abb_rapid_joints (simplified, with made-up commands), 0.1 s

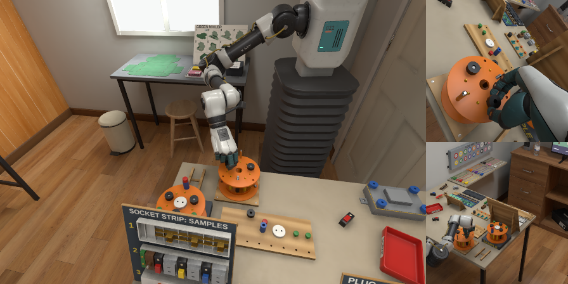R joints -6 59 113 61 -59 -4, 426 -394 115, -1 0 -100, 92 39 -1, 19, tips 15 30 124, 24 65 125, 7 65 125, -10 43 56, -22 42 51. Torso joints 387. Base. Camera 978 -398 685, -76 -6 -65, -5 100 -4
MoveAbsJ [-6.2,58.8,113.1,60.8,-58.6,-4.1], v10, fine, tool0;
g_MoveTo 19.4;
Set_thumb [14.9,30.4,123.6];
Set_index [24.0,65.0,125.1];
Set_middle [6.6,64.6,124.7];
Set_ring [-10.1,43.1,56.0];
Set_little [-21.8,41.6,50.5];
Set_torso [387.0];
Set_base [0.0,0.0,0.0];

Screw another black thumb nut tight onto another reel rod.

MoveAbsJ [-7.2,50.9,117.5,38.4,-65.1,21.5], v1000, fine, tool0;
g_MoveTo 4.8;
Set_thumb [16.8,40.8,121.2];
Set_index [23.0,59.3,123.7];
Set_middle [5.5,58.8,122.7];
Set_ring [-10.4,42.7,55.8];
Set_little [-21.1,40.8,51.0];
Set_base [-0.1,0.0,0.0];
